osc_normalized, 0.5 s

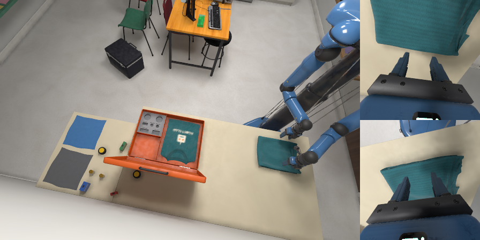R 311 -21 137, 0 0 -100, -43 90 0, 55. L 510 74 136, 0 0 -100, -43 90 0, 55. Base. Camera 1211 -474 1377, -38 -21 -90, -58 81 5

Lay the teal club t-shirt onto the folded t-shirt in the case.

[0.010, -0.028, 0.004, 0.000, 0.000, 0.000, -0.17, 0.013, -0.030, 0.001, 0.000, 0.000, 0.000, -0.17, 0.000, 0.000, 0.000]
